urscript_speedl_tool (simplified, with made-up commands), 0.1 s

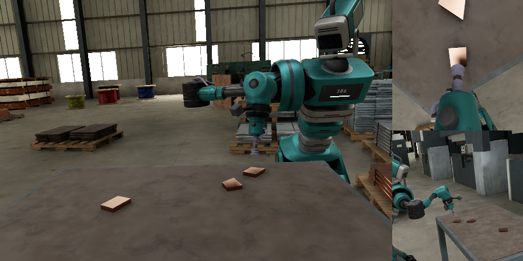R 142 227 745, -13 96 -26, -85 3 52, 0. Camera 1127, -1 20 98, 100 5 0

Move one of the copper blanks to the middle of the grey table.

speedl(in_tool([0.004, 0.008, 0.122, 0.00, 0.00, 0.00]), a=5)
rq_move(255)
